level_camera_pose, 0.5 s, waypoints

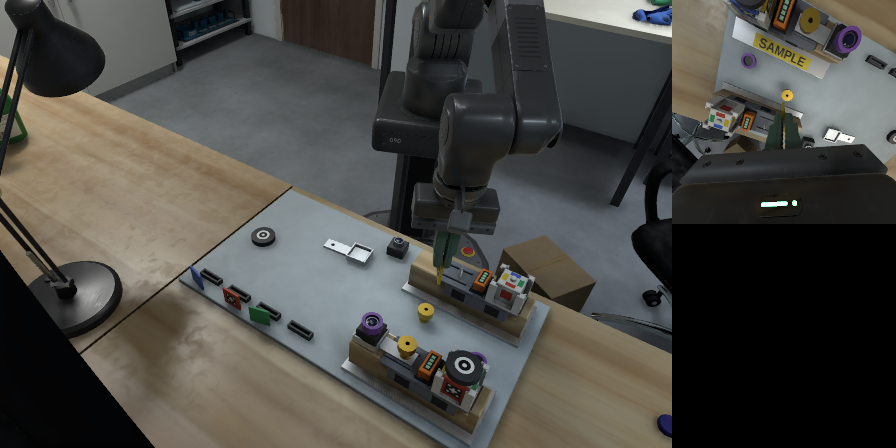R 168 521 518, 0 100 0, -99 0 11, 3. Base. Camera 1425, 1 66 75, 100 -2 0
R542630379500600500401500511003 B500500500

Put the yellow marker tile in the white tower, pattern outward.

R566628381500600500417500555005
